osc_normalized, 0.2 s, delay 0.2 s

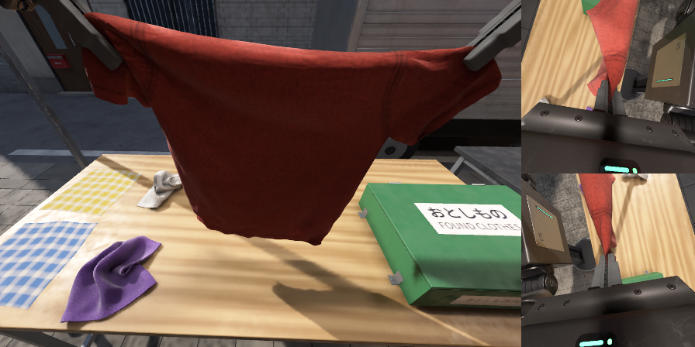R 396 -246 1312, 4 54 -84, 100 -7 0, 3. L 409 178 1311, 0 -55 -84, -100 0 0, 3. Base. Head 0 38. Camera 138 0 1342, 79 0 -62, 0 -100 0

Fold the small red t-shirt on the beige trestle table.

[-0.180, 0.012, -0.135, 0.068, -0.001, 0.008, 0.91, -0.172, 0.040, -0.140, -0.075, 0.007, -0.016, 0.90, 0.000, 0.000, 0.000, 0.000, 0.000]
